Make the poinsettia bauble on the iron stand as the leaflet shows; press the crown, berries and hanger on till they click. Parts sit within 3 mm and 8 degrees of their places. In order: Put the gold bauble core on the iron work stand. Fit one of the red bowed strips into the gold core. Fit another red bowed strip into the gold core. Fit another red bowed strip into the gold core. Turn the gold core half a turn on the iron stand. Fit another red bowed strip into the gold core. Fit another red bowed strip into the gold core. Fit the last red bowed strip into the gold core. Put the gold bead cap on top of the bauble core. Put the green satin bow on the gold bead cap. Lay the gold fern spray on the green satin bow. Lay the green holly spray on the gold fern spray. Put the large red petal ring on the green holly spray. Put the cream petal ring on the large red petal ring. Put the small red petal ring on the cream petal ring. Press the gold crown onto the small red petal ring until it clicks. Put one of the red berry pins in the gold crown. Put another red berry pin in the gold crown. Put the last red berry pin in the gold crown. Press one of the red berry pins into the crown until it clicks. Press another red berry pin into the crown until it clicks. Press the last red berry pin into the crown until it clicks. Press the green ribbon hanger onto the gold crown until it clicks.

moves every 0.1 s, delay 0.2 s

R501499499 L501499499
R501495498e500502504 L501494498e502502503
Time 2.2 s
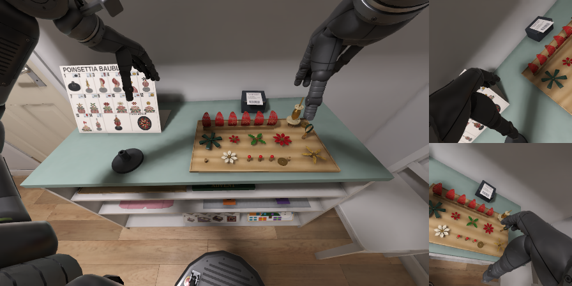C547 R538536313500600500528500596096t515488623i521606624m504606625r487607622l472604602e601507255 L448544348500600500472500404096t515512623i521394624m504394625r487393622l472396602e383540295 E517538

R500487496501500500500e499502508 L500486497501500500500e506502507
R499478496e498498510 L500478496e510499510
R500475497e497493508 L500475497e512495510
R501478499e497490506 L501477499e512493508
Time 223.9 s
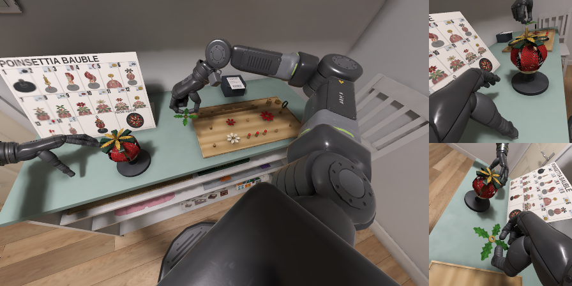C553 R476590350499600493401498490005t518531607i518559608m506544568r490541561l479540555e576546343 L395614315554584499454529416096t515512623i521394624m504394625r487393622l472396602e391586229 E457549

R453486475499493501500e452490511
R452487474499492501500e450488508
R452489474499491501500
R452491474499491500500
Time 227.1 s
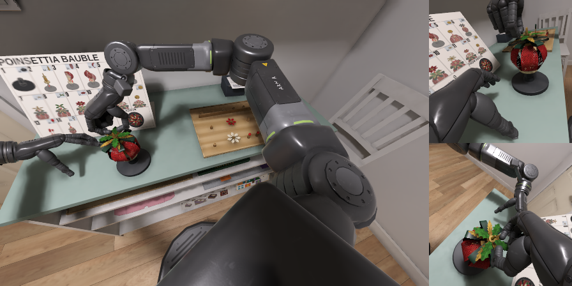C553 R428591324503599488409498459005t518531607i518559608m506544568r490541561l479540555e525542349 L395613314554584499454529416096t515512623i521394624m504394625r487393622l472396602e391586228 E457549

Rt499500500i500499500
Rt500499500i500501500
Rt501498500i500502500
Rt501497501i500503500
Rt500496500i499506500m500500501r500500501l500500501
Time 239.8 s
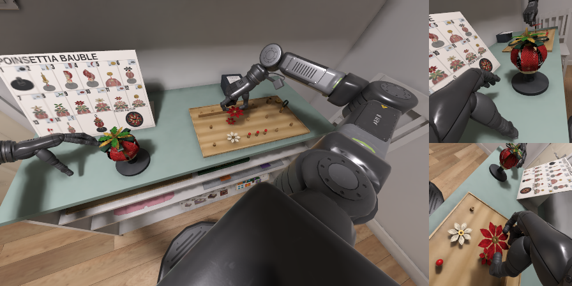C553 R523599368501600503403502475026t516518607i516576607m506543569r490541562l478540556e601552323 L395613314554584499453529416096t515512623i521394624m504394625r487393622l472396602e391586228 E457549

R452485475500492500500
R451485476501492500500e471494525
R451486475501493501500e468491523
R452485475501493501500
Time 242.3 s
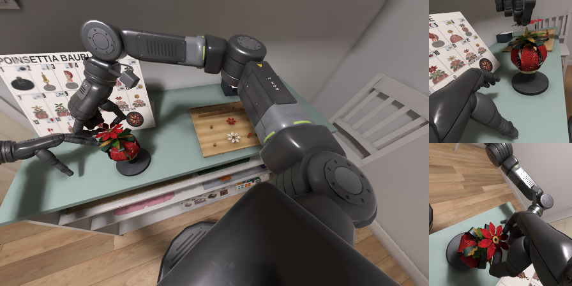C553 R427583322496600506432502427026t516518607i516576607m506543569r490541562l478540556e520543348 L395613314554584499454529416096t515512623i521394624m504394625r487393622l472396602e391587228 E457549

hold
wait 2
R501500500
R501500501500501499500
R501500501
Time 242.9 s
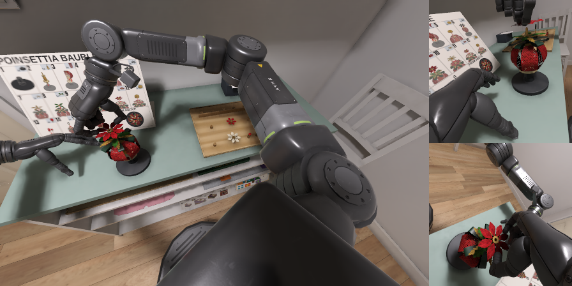C553 R428583322496600506432502427026t516518607i516576607m506543569r490541562l478540556e520543348 L395613314554584499454529416096t515512623i521394624m504394625r487393622l472396602e391586228 E457549

R500500499500500500500
R501502499
R501505499
R501508500
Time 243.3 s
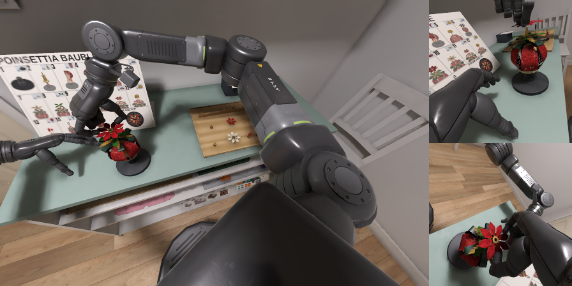C553 R428584322497600506431502428026t516518607i516576607m506543569r490541562l478540556e520543348 L395613314554584499454529416096t515512623i521394624m504394625r487393622l472396602e391587228 E457549

R501510499e499501500
R501508499e500501500
R501505499
hold
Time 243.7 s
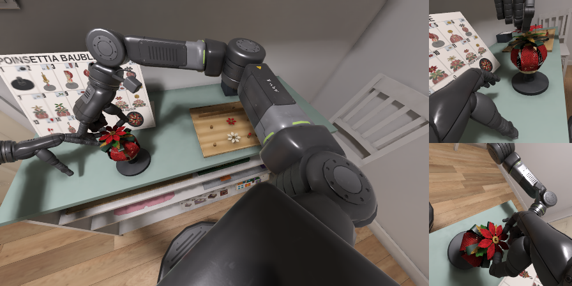C553 R428587322497600506431502427026t516518607i516576607m506543569r490541562l478540556e520544348 L395613314554584499454529416096t515512623i521394624m504394625r487393622l472396602e391587228 E457549

hold
hold
hold
hold
Ri500498500r500500499
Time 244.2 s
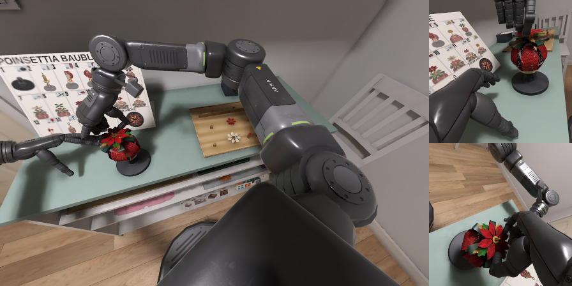C553 R428589322497600506431502427026t516518607i516576607m506543569r490541562l478540556e520545348 L395613314554584499454529416096t515512623i521394624m504394625r487393622l472396602e392587228 E457549

Rt500499502i500500502m500500502r500500501l501500501
Rt499496504i499504504m500500505r500500502l500500502
Rt499494504i499506504m500500505r500501503
Rr500500502l500500502
Rr500500502
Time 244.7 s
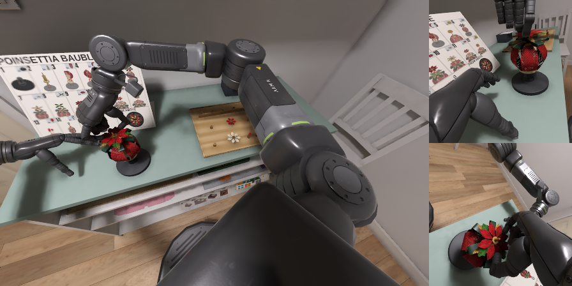C553 R428589322497600506431502427028t516517609i516576610m506543571r490541562l479540557e520545348 L395613314554584499454529416096t515512623i521394624m504394625r487393622l472396602e391587228 E457549

R501498500
R501495500r500499502l500499501
R501489500
R500484499
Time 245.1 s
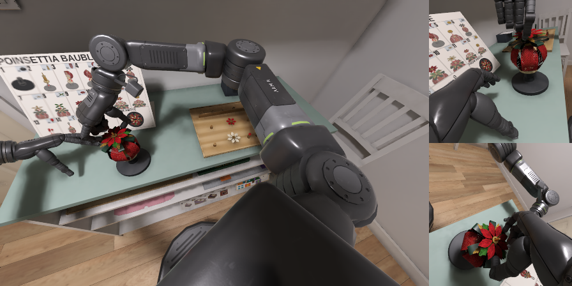C553 R428589322497600506431502427035t515512611i515581612m506543574r490541565l478540558e520545348 L395613314554584499454529416096t515512623i521394624m504394625r487393622l472396602e391587228 E457549

R500482499
R501485498
R501490499l501500500
R501495499
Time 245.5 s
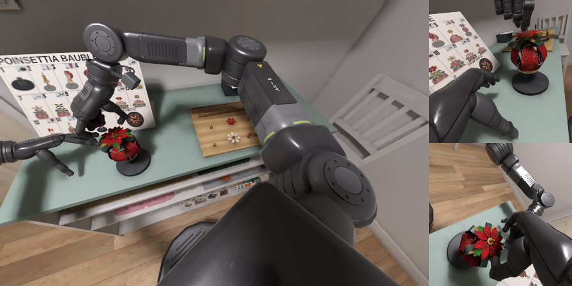C553 R428584322497600506431502428035t515512611i515581612m506543574r490540566l478539559e520543348 L395613314554584499454529416096t515512623i521394624m504394625r487393622l472396602e391587228 E457549

hold
hold
R506497501500501500500t500502499i500499499
R512495503500503500500t500503500i500497500m500500499r500501498l500500499
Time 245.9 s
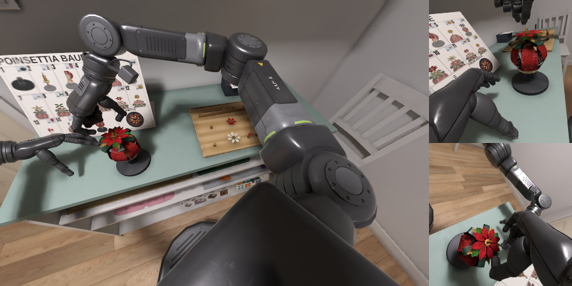C553 R428582322497600506431502427035t515512611i515581612m506543574r490540566l479539559e520542348 L395613314554584499454529416096t515512623i521394624m504394625r487393622l472396602e391587228 E457549

R523496506500505500500t501502497i501498497m500500501r499500500l500500501
R534498509499507500500t500501500i500499500m500501500l500500501e536498506
R544503513499508499500t500501500i500499500m500500498r500500498l500500499e548501506
R550507515499508499500t500500499i499500500m500500501r501500500l500500499e554506504
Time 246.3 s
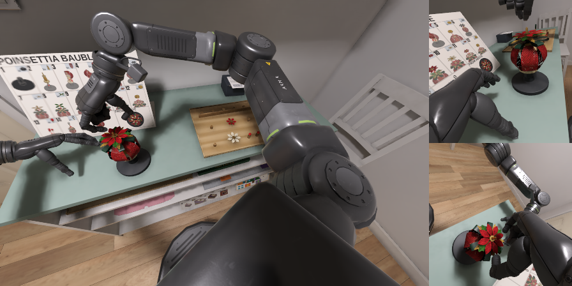C553 R434581324497600506428502431031t515515609i516579610m506543574r490540566l479539559e525541349 L395613314554584499454529416096t515512623i521394624m504394625r487393622l472396602e392587228 E457549

R552511515499508499500t500502498i500498498m500500499r500500499l500500499e556508500
R552513515499508499500m500500498r500501498l500501498
R552515515499508499500t500500498i500500497m500500501r500500501l500500501
R551518514499507499500t500501500i500500499m500500501r500500501l501500501
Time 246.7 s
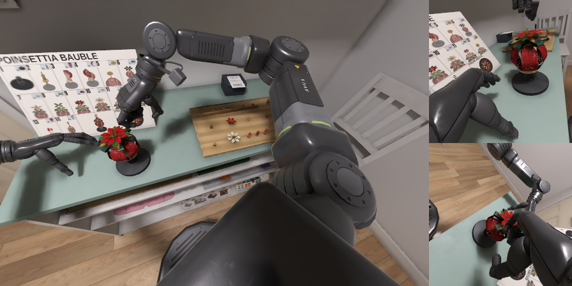C553 R454584330498600505420502440030t515516608i516578610m506544573r490540565l478539559e546543350 L395613314554584499454529416096t515512623i521394624m504394625r487393622l472396602e391587228 E457549

R549517514499507500500t501499499i500501499m500500502r500500502l500500502
R550517514499507500500l500500501
R550518514499508499500
R549518514500508499500
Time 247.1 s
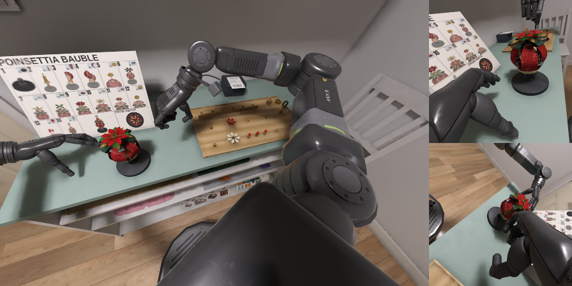C553 R475592337499600504414501449029t516516607i516578608m506544574r490540566l479539559e569548346 L395613314554584499454529416096t515512623i521394624m504394625r487393622l472396602e391587229 E457549

R549519514500507499500
R548520514499507499500
R548521513499507499500
R548521513499508500500e533503468
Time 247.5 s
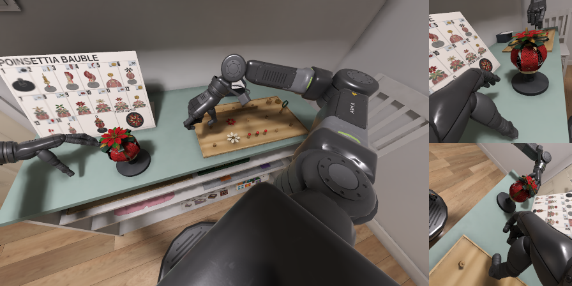C553 R496600343499600503409501459030t516516607i516578608m506544574r490540566l478539560e589552335 L395613314554584499454529416096t515512623i521394624m504394625r487393622l472396602e391587229 E457549

R549521514499508500500e530503469
R547521514499509500500e526504470
R541520512500509499500
R533519509500508499500
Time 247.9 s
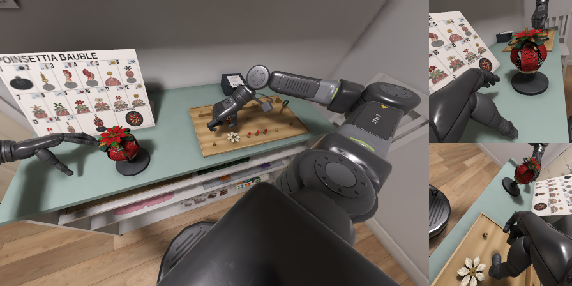C553 R516608349500600501405500469030t516516607i516578608m506544574r490540566l478539560e603552321 L395613314554584499454529416096t515512623i521394624m504394625r487393622l472396602e391586228 E457549

R520517505
R508513501
R501507499500500500500
hold
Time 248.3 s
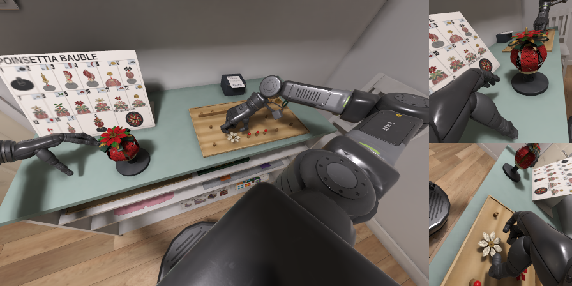C553 R527617352500600501402500478030t516516607i516578608m506544574r490540566l478539560e609553313 L395613314553584499454529416096t515512623i521394624m504394625r487393622l472396602e391586229 E457549

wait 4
R499498499
hold
hold
hold
R499502499
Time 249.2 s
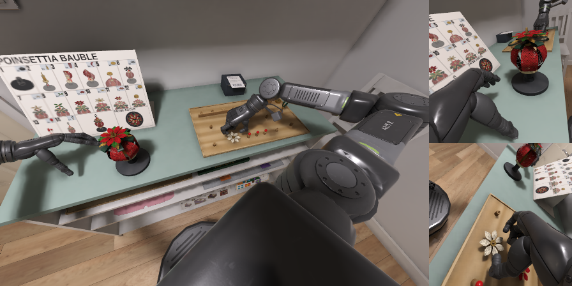C553 R527618352500600501402500478030t516516607i516578608m506544574r490540566l478539560e609553313 L395613314554584499454529416096t515512623i521394624m504394625r487393622l472396602e391586228 E457549

R499506499
R499509499
R500510499
R499508499
R500506499
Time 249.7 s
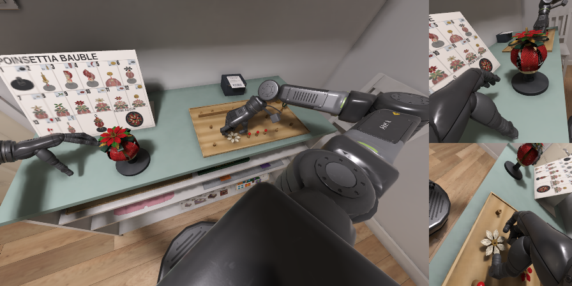C553 R527620352500600501402500478030t516516607i516578608m506544574r490540566l478539560e608553314 L395613314554584499454529416096t515512623i521394624m504394625r487393622l472396602e391586229 E457549

R500503499500500500500
hold
hold
hold
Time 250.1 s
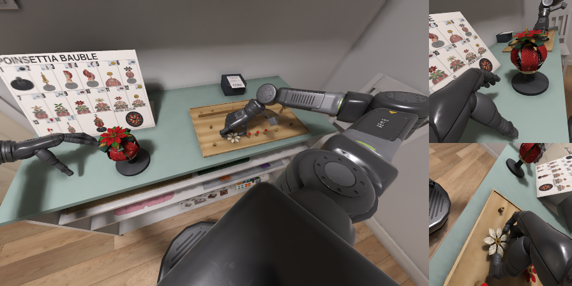C553 R527624352500600501402500478030t516516607i516578608m506544574r490540566l478539560e608553315 L395613314554584499454529416096t515512623i521394624m504394625r487393622l472396602e391586228 E457549

Rt500505500i500495500
hold
Ri501495500
Ri501495500
Rt500500499i500498499l501500499
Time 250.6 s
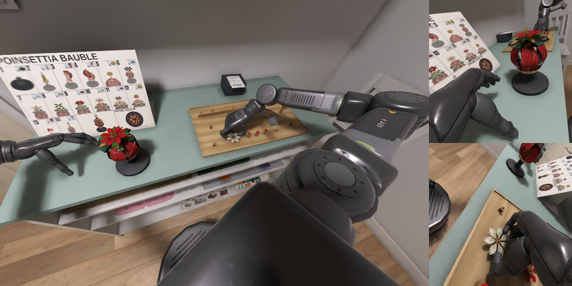C553 R527624352500600500402500478024t516519607i516574608m506544574r490540566l478539560e608553315 L395613314554584499454529416096t515512623i521394624m504394625r487393622l472396602e391586228 E457549

Rt500501499m500500497r500500497l501500498
Rt500503499i500498499l501500497
R500498499m500500497r500500497
R500496498t500502500m500500497r500500497l500500498
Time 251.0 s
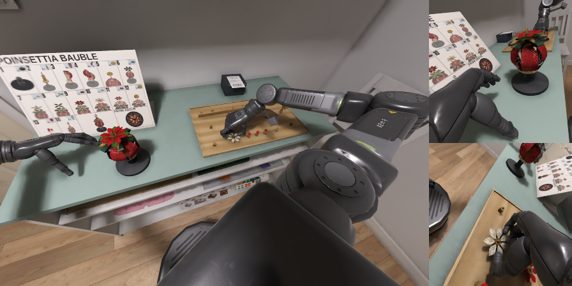C553 R527624353500600501402500478023t516520606i517573607m506544573r490540565l479539558e608553315 L395613314554584499454529416096t515512623i521394624m504394625r487393622l472396602e391586229 E457549

R500496498t501502500r500501498l500501498
R500495499i500497500m500500498
R500495499
R500494499
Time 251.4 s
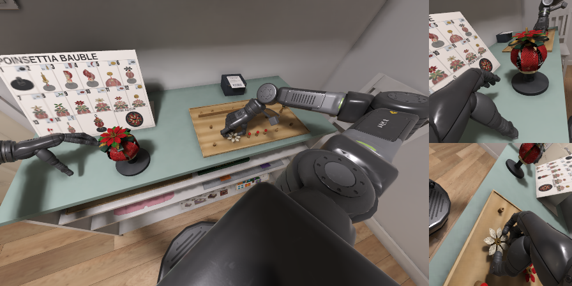C553 R527623352500600501402500478022t516521607i517572607m506544569r490541561l479540555e608552315 L395613314554584499454529416096t515512623i521394624m504394625r487393622l472396602e391586228 E457549

R500493499
R499491499t500503499r500500499
R499490498
R500491498
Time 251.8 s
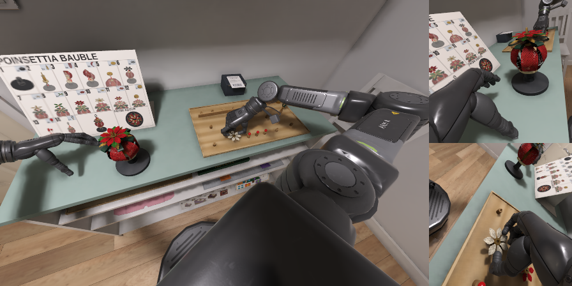C553 R527621353500600501402500478022t517520607i517572608m506544568r490541561l479540555e608552314 L395613314554584499454529416096t515512623i521394624m504394625r487393622l472396602e391586228 E457549

R500492499
R500494499
hold
R500498499
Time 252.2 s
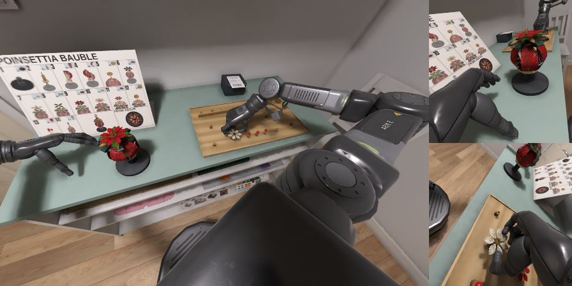C553 R527617352500600501402500478022t517521607i517572608m506544568r490541561l479540555e608552314 L395613314554584499454529416096t515512623i521394624m504394625r487393622l472396602e391586229 E457549

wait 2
R496496498500498500500
R490493496500495500500
R479487492501492500500
R469482489501489500500
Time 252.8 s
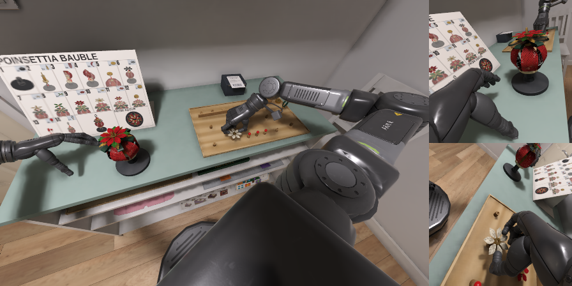C553 R527617352500600500403500477022t517521607i517572608m506544568r490541561l479540555e608552314 L395613314554584499454529416096t515512623i521394624m504394625r487393622l472396602e391586229 E457549

R460478486501486500500
R454476484501485500500
R452475483501486501500
R452475483501486501500
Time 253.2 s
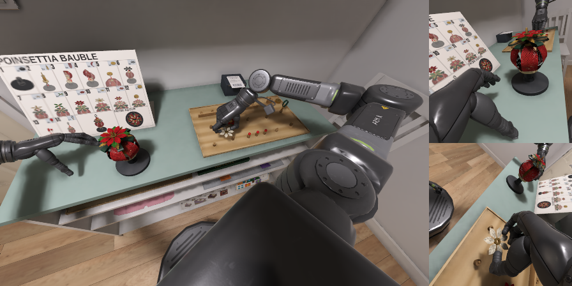C553 R515610349500600502407500463022t517521607i517572608m506544568r490541561l479540555e602553322 L395613314553584499453529416096t515512623i521394624m504394625r487393622l472396602e391586229 E457549

R451475482501486501500
R450476482501486501500e456491531
R451477482501487501500
R451477482501487500500
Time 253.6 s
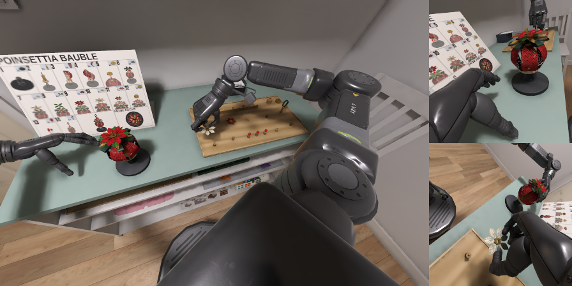C553 R498602343499600503415501447022t517521607i517572608m506544568r490541561l479540555e588552336 L395613314553584499453529416096t515512623i521394624m504394625r487393622l472396602e391586228 E457549

R451479482500487500500
R450479483501487501500e443489518
R450480483501487502500e443488513
R449480482501486502500e441488509
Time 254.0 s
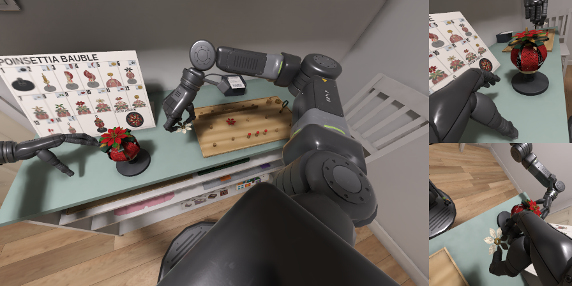C553 R474592335498600503429501430022t517521607i517572608m506544568r490541561l479540555e566548347 L395613314554584499454529416096t515512623i521394624m504394625r487393622l472396602e391586229 E457549

R450481482501486501500
R450484482501486501500
R449486482501485502500
R450490482501485502500e437494490
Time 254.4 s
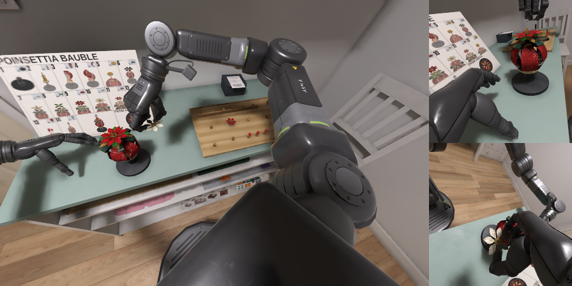C553 R453584329496600504444501417022t517521607i517572608m506544568r490541561l479540555e542543351 L395613314554584499453529416096t515512623i521394624m504394625r487393622l472396602e391586228 E457549

R457495484501486502500
R468501488501488501500
R482507493500492501500
R493509497
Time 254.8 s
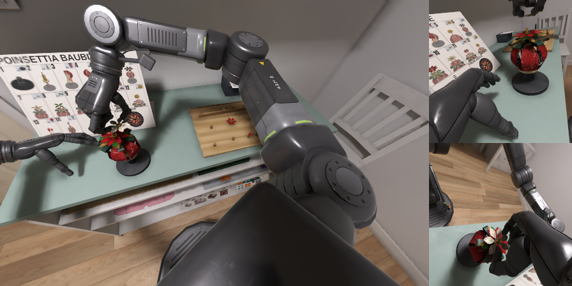C553 R433580322493600504463501407022t517521607i517572608m506544568r490541561l479540555e518541347 L395613314554584499454529416096t515512623i521394624m504394625r487393622l472396602e392586228 E457549

R500506500
R501502500
hold
hold
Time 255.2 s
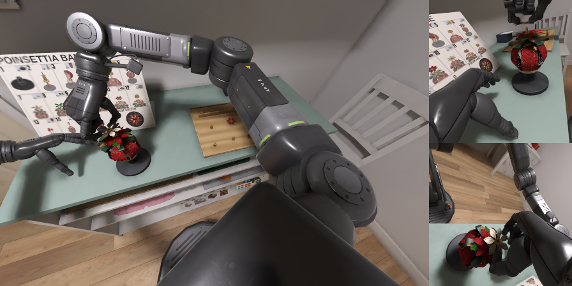C553 R428583320493600503470501405022t517521607i517572608m506544568r490541561l479540555e512543345 L395613314554584499454529416096t515512623i521394624m504394625r487393622l472396602e392587228 E457549

hold
hold
R503499500
hold
hold
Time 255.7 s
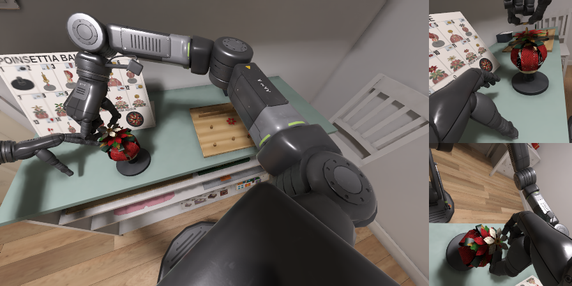C553 R428583320492600503470501405022t517521607i517572608m506544568r490541561l479540555e512544346 L395613314554584499454529416096t515512623i521394624m504394625r487393622l472396602e392587228 E457549

hold
R501500499500499500500
hold
R501500499
R500500499
